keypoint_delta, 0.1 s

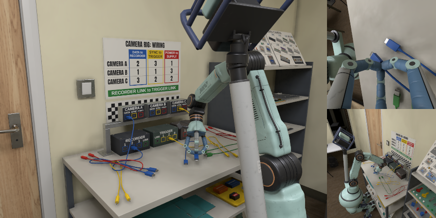R 143 408 1023, -6 83 -56, 8 56 83, 2, tips 0 -8 131, 8 3 132, -9 4 132. Base. Camera 1296, 0 20 98, 100 0 0

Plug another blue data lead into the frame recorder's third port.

R500494500500502504500497496t500501500i493497496m507498496
